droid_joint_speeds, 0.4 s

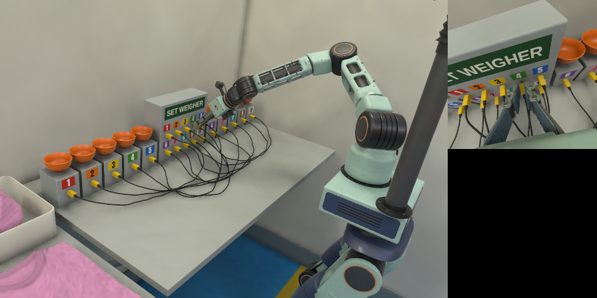R joints 53 67 69 105 -119 40 74, 711 -57 955, 70 0 -71, -1 -100 -1, 13. Torso joints 390. Camera -142 1078 1518, 49 -76 -42, -81 -58 11

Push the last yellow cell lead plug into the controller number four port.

[-0.14, 0.06, -0.06, -0.24, 0.06, -0.05, -0.11, 1.00, 0.000]
